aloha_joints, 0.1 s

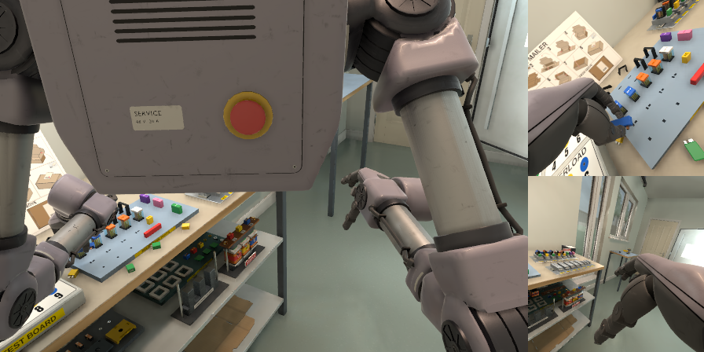R joints -46 11 139 17 -26 17, 316 -239 211, 45 38 -81, 89 -17 42, 96, tips 15 -12 123, 26 105 124, 5 106 125, -16 106 122, -40 102 103. L joints -21 15 109 -16 -62 55, 357 407 81, 4 1 -100, -75 -66 -3, 4, tips 14 -31 124, 21 -55 126, 5 -45 63, -12 -42 57, -28 -39 51. Torso joints 641. Base. Camera -452 -76 655, 90 3 -44, 1 -100 -3
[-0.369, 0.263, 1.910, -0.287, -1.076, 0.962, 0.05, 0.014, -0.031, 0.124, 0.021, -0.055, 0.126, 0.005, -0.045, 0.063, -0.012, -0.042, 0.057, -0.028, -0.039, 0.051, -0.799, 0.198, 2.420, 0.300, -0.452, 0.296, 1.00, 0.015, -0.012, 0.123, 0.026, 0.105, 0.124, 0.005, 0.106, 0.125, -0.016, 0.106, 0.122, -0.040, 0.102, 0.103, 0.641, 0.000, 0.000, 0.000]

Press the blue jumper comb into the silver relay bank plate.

[-0.223, 0.241, 1.789, -0.376, -1.237, 1.173, 0.00, 0.017, -0.044, 0.120, 0.020, -0.043, 0.121, 0.005, -0.045, 0.063, -0.012, -0.042, 0.056, -0.027, -0.039, 0.052, -0.799, 0.199, 2.420, 0.301, -0.453, 0.296, 1.00, 0.015, -0.012, 0.123, 0.026, 0.105, 0.124, 0.005, 0.106, 0.125, -0.016, 0.106, 0.122, -0.040, 0.102, 0.103, 0.641, 0.000, 0.000, 0.000]
